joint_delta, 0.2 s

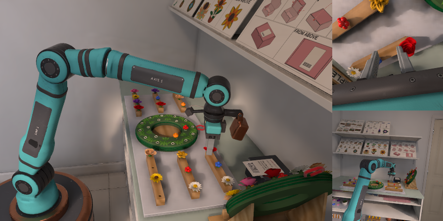R joints 11 16 82 0 82 -7, 806 -146 935, -1 0 -100, 7 100 0, 37. Base. Camera 629 -953 1499, 2 89 -46, 100 0 4

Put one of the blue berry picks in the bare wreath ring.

R517528462496505494500 B500500500
